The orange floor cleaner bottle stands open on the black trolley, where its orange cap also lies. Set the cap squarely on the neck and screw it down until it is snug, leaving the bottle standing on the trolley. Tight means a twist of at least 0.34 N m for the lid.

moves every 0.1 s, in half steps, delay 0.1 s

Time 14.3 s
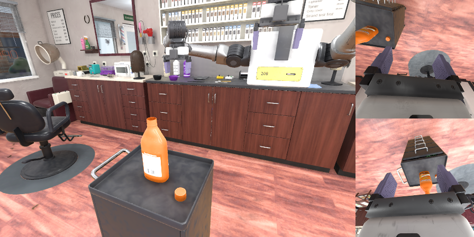C521 R501524461500600500591500458094e495494541 L573500386500600500591500459094e653467397

hold
B500495506
B500482521
B500465539
B499453552
B497451554
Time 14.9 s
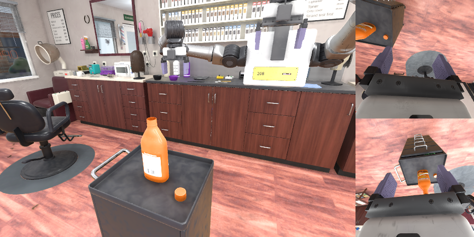C521 R497524454500600500594500465094e487494535 L574500385500600500594500465094e653467400

B496460545
B497476528
hold
hold
hold
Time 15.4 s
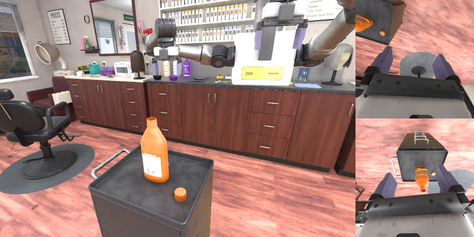C521 R490524445500600500597500476094e469494523 L575500385500600500597500476094e652467410

hold
hold
hold
hold
R500506500 L500506500
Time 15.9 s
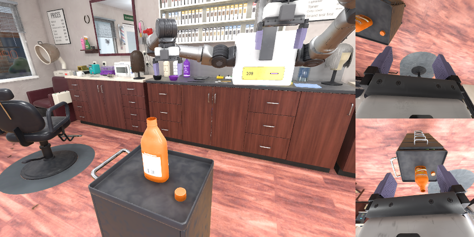C521 R491524446500600500597500475094e470494523 L575500385500600500597500476094e652467410

R500516500e500516500 L500516500e500516500
R500528500e500530500 L500528500e500530500
R500538500e500540500 L500538500e500540502
R500546500e500544500 L500546500e500544500
R500556500e500550502 L500556500e502550498
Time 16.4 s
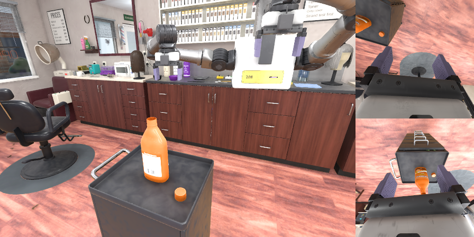C521 R491530445500600500597500475094e470499523 L575506385500600500597500476094e652472410

R500554500e500550502 L500554500e502550496
R500546500e500544500 L500546500e500544498
R500540500e500540500 L500540500e500540500
R500540500e500540500 L500538500e500540502
R500542500e500544500 L502542500e500544500
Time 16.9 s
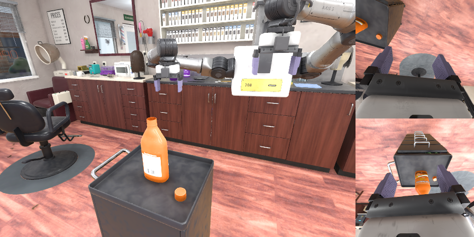C521 R491543446500600500597500475094e470511523 L575519385500600500597500476094e652484409

R500544500e500546500 L500544500e500546500
R500546500e500546500 L500546500e500546500
R500546500e500546500 L500546500e500546500
R500546500e500546500 L500546500e500546500
R500544500e500546500 L500544500e500546500
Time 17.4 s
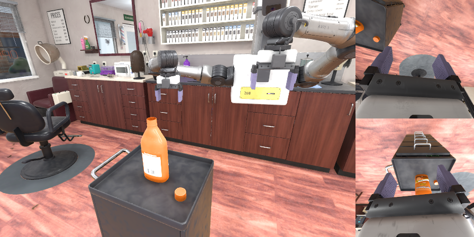C521 R491554446500600500597500476094e470522523 L575530385500600500597500476094e652495409

R500544500e500544500 L500542500e500544500
R500542500e500542500 L500542500e500542500
R500542500e500542500 L500544500e500542500
R500542500e500542500 L500542500e500542500
R500542500e500542500 L500542500e500542500
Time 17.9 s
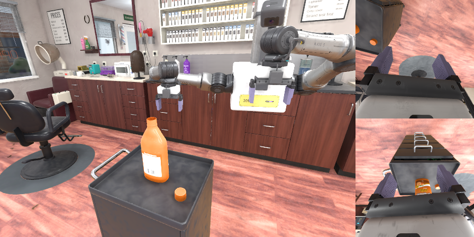C521 R491565446500600500597500475094e470534523 L575541385500600500597500476094e652506409

R500542500e500542500 L500542500e500542500
R500538500e500542500 L500538500e500540502
R500530500e500538498 L500528500e498536504
R500516500e500524498 L500516500e498524504
hold
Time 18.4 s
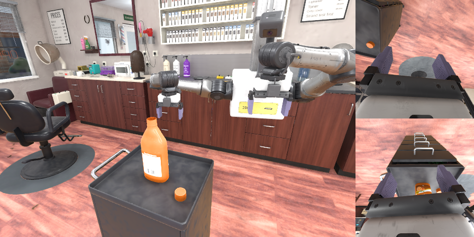C521 R491575446500600500597500475094e470544523 L575550385500600500597500476094e652517410

hold
hold
hold
hold
R505504486 L498504498504496504500
R511508468500502500500 L494508494508490508500
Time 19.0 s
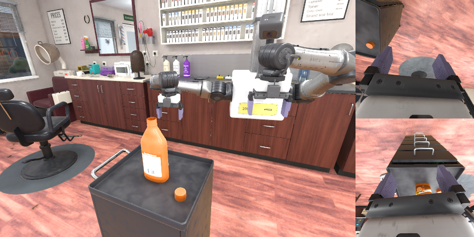C521 R491575445500600500597500475094e470545523 L575551385500600500597500476094e652518410

R520512445500504500500 L491514488513484513500
R527514429500506500500 L489518485515480517500
R534516417500506500500 L487520485519476519500
R538516412500506500462e522454413 L487520485521476521500
R540518410500506500500e528456409 L485522483521474521500
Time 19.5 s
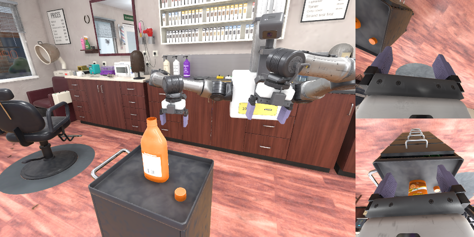C521 R497578429500600500596500472094e472537509 L572554383486598512599515493094e653523407

R540516408498506500500 L485520483519474521500
R538516408498506500500 L485520483519474521500
R536514407 L485520483519476523500
R532516407500506500500 L485520483521476521500
R528516407500506500500e546494410 L485518483521476521500
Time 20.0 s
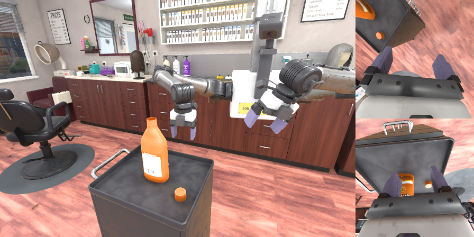C521 R507582406500600500595500467064e480530486 L568560378464590523593533519094e657532403

R524514405498506500500e550496412 L485518483521474521500
R518514403498506500500e554504414 L485520483519474521500
R508516402498506500500e556514414 L485520481519474521500
R498518402498506500500 L485520481519476521500
R482520405498506502500 L485518481521474523500e522530491
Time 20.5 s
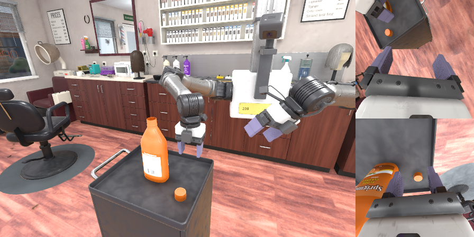C521 R511586381501600500593500462056e493530463 L564564374443577528579542545094e661541399

R470526411500506502500 L485518481521474523500e520532491
R457536424500506500500 L487516481519476521500
R454542442 L487516481519478519500
R461542466498504502500 L489512485515482517500
R477536485 L492510492510486510500
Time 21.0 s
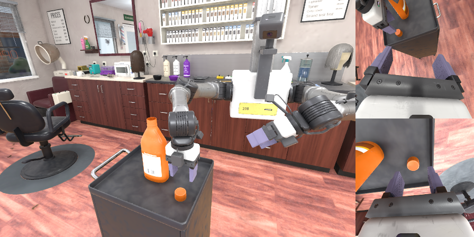C521 R503595362501600500591499458056e508542444 L561568369424560526559545568094e666550397

R488522495 L496506496
L498502498502498502500
hold
hold
hold
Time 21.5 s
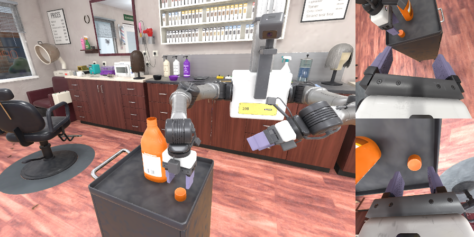C521 R501598361500600500590500457056e510546442 L560569368421556524554545571094e667553397

R500516502
R500536502
R500556502
R500562502500500500495
R500552502
R500536500
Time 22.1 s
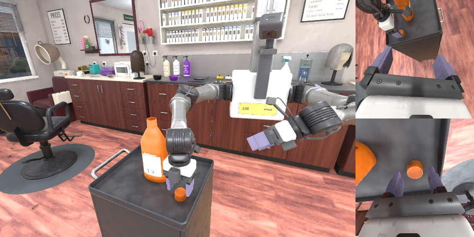C521 R501608361500600500590500457056e509550442 L560570368421556524554545571094e667553397

R500518498
R500508500500500498495
R500500500
R500498500500500500495
hold
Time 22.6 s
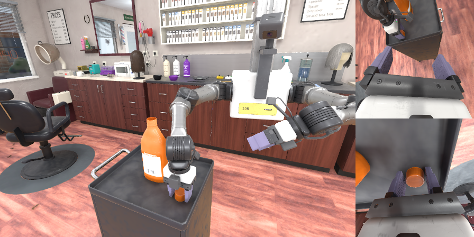C521 R501613361501600500590499457047e509553442 L560569368421556524554545571094e667553397

R500500500500500500495
R500500500
R500500500500500500495
R500498500
R500486500500500500495
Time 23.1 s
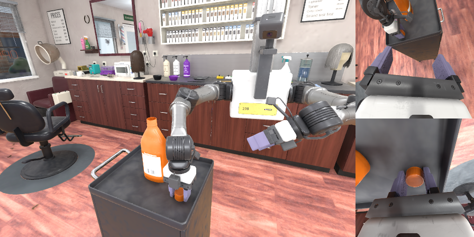C521 R501613361500600500590500457039e509553442 L560570368421556524554545571094e667553397

R502468500
R506436500
R512410503
R526392503500500500504e506434508 L498502496504496504500
R540392506 L494506492508490508500
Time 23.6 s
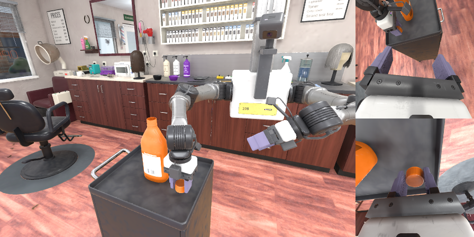C521 R503601362500600500590500457039e509547443 L560570368421556524554545571094e667553397

R554394510 L493512488513484513500
R560398513 L489514483517478517500
R559398515 L487516479519476521500
R559398515 L485516477521474521500
R559398515 L487516477521474521500
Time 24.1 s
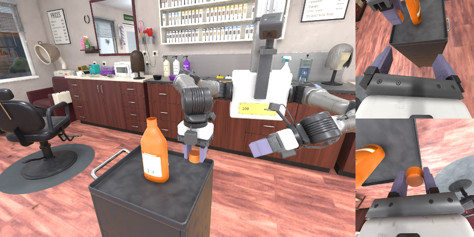C521 R515574364500600500590500457039e511531446 L558572365412544518537541583094e669559397

R557398514 L487516479521474521500
R553400514e536446504 L487518477521474523500
R548408512 L487518475521474523500
R538430508 L489518478521474521500
R526456505 L489518478519474521500
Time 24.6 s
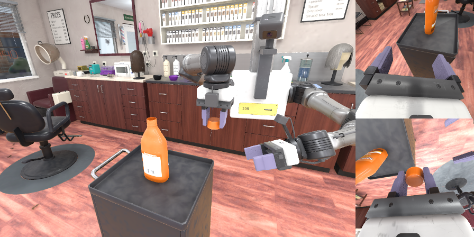C521 R529549368500600500590500457039e519517448 L554577359403524503510528595094e670570397

R512482505 L489516478519474521500
R504494502 L489518478521474521500
L489516478521474521500
L489518478519476521500
L493514482515480517500
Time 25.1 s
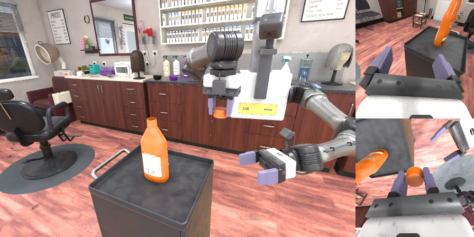C521 R533543369500600500590500457039e521515448 L552581353402507483484510598094e669580399

L495510488512486511500
hold
L500502498502498502500
hold
L500502500
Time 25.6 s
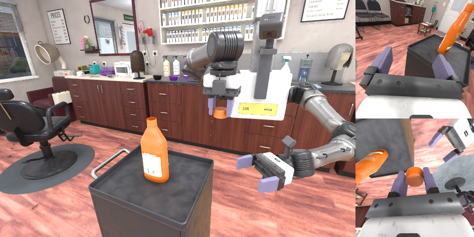C521 R533543369500600500590500457039e521515448 L550583350404500473473500596094e668584400

hold
hold
hold
B500500496
B500500484
B500500466
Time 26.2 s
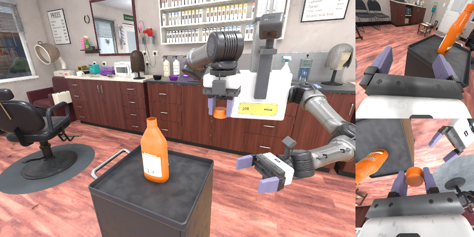C521 R533543369500600500590500457039e521515448 L550583350404500474474500596094e667585400

B500500449
B500500437
B500500431
B500500430
B500500434
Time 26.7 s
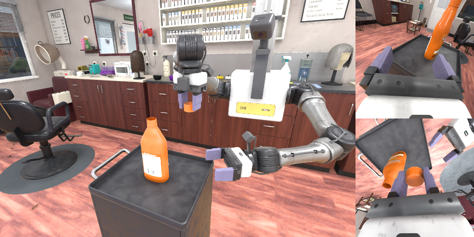C521 R508543387500600500581500442039e511515467 L522583366400500491491500600094e646585394

B500500443
B500500457
B500500475
hold
hold
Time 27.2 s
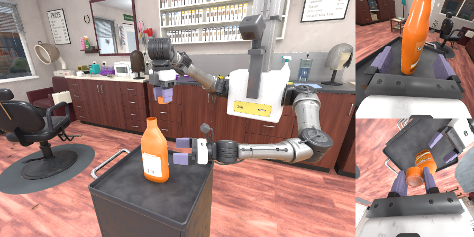C521 R487543410500600500569500428039e504515487 L497583386400500509509500600094e624585391

hold
hold
hold
hold
hold
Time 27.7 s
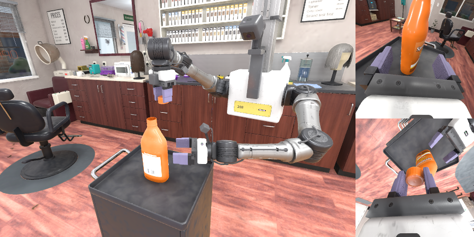C521 R487543409500600500569500428039e504515487 L497583386400500509509500600094e624585391

L486500499
L466500501500498500500
L440500503
L424500503500498500500
L426500505
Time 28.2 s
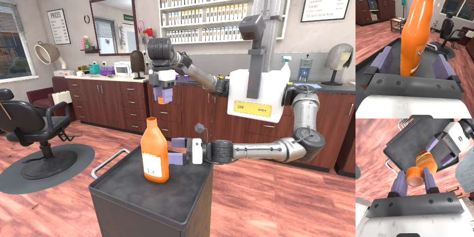C521 R487543409500600500569500428039e504515487 L491583386400500508508500600094e617585395

L440500503500498500500
L458502502
L472502501
L486500501
hold
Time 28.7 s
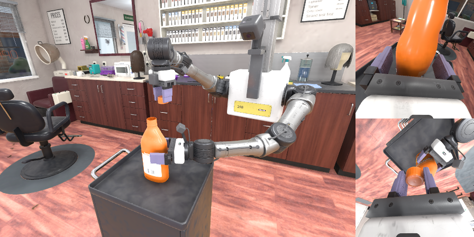C521 R487543409500600500569500428039e504515487 L477583387400500508508500600094e601585408

L500500500
L500500500500500500495
hold
hold
hold
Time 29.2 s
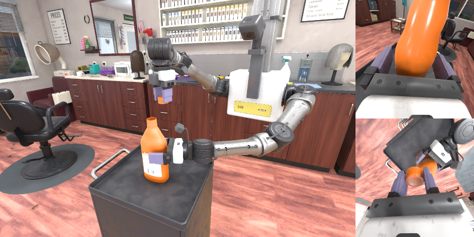C521 R487543409500600500569500428039e504515487 L476583387400500508508500600094e600585408

hold
L500500500500500500495
hold
L500500500500500500495
hold
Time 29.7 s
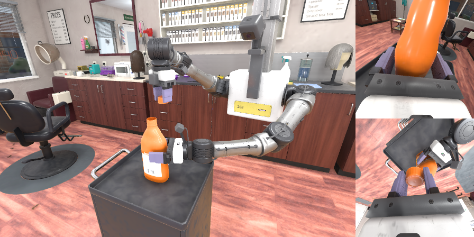C521 R487543409500600500569500428039e504515487 L476583387400500508508500600084e600585408

L500500500500500500495
hold
L500500500500500500495
hold
L500500498500500500495
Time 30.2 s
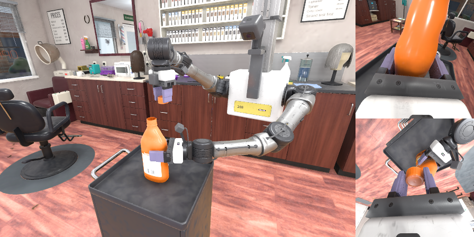C521 R487543409500600500569500428039e504515487 L476583387400500508508500600069e600585408

hold
hold
hold
L500500498500500500495
hold
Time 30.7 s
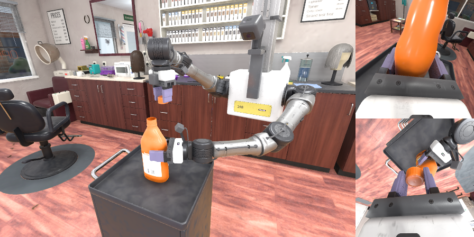C521 R487543409500600500569500428039e504515487 L476583387400500508508500600068e600584408

L500500498500500500504
hold
hold
L500496500
L500492500
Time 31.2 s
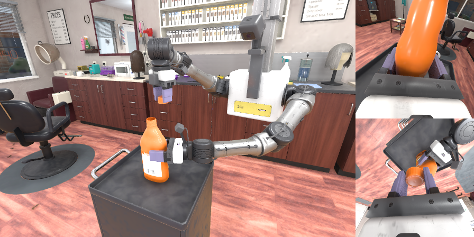C521 R487543409500600500569500428039e504515487 L476583387400500508508500600067e600584408

L504486508
L507482518
L513482535
L516486547
L521490559500500502500
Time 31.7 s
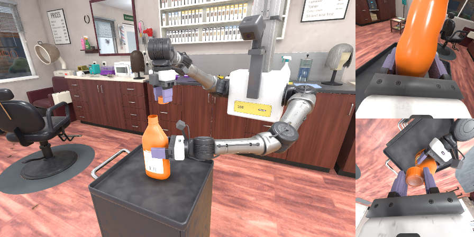C521 R487543409500600500569500428039e504515487 L478581390400501507507500600067e603583405

L523492563
L523496561
L520496553
L514498541
L509500526
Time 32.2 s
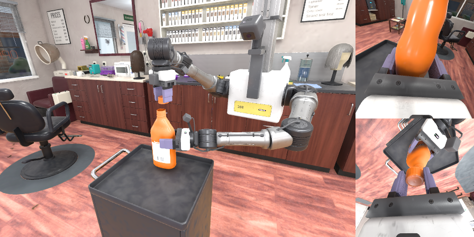C521 R487543409500600500569500428039e504515487 L484581406400500507507500600067e611575396

L503504512
L500506502
L498504500
L498502500
hold
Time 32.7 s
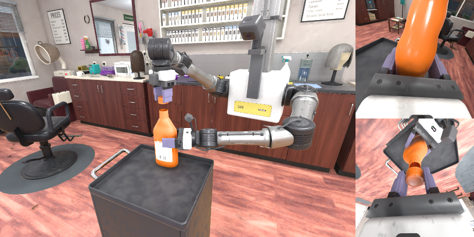C521 R487543409500600500569500428039e504515487 L485583409400500507507500600067e612574396

hold
hold
hold
hold
R500512500500500500492
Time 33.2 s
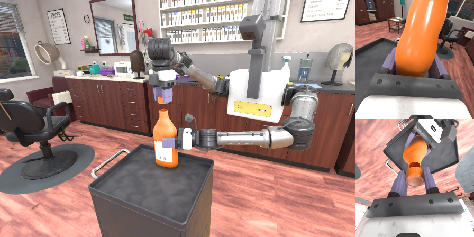C521 R487543409500600500569500428039e504515487 L485583409400500507507500600067e612574396

R500522498
R498530498
R498526500
R498522500
R500514498
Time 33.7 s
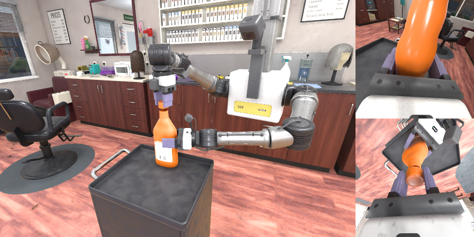C521 R487548409500600500569500428039e502517488 L485583409400500507507500600067e612575396

R500510498
R500508500
R500506500
R500506500
hold
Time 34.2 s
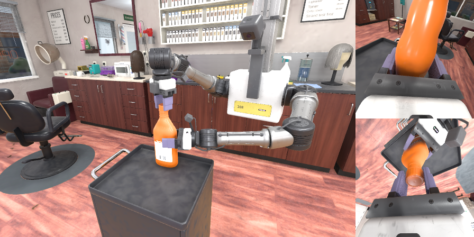C521 R487551409500600500569500428039e501518489 L485583409400500508508500600067e612574396

hold
R500502500
R500498500
R498498500
hold
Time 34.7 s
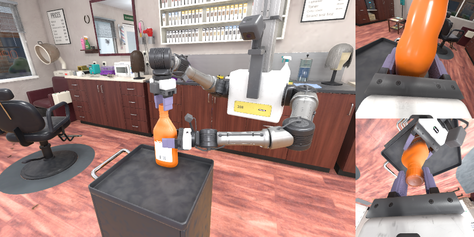C521 R487551409500600500569500428039e501518489 L485583409400500508508500600067e612575396

R498500498
R500502500
R500506500
R498506500
hold
